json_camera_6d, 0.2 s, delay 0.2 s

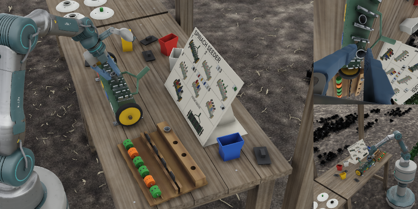R -169 -132 1767, 44 59 68, 84 -54 -7, 24. Base. Camera 1196, -5 -76 -64
{"arm": {"position": [-0.169, -0.132, 1.767], "rotation": [-0.328, -0.596, 0.733, 0.836, -0.545, -0.069], "gripper": 0.024}, "base": [0.000, 0.000, 0.000]}

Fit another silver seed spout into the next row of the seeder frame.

{"arm": {"position": [-0.166, -0.111, 1.786], "rotation": [-0.328, -0.596, 0.733, 0.836, -0.545, -0.068], "gripper": 0.020}, "base": [0.000, 0.000, 0.000]}
